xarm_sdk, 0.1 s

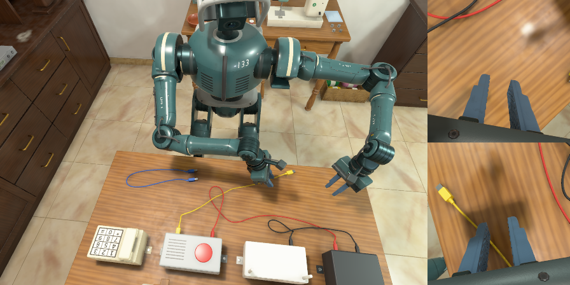R 406 195 84, 7 47 -88, 99 -14 1, 24. L 421 414 91, 19 -30 -93, -82 -57 1, 24. Base. Camera 790 42 888, -55 -8 -83, -10 99 -2
right.set_servo_cartesian([406.1, 194.9, 83.9, 179.4, -28.4, 82.5])
right.set_gripper_position(185)
left.set_servo_cartesian([420.9, 413.9, 90.6, 179.4, -20.9, -55.2])
left.set_gripper_position(183)
base.move(0.0, 0.0, 0.0)

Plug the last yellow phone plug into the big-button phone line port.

right.set_servo_cartesian([376.9, 224.9, 76.7, 179.6, -28.6, 96.1])
left.set_servo_cartesian([420.8, 413.8, 90.4, 179.4, -20.9, -55.2])
base.move(0.0, -0.2, 0.0)
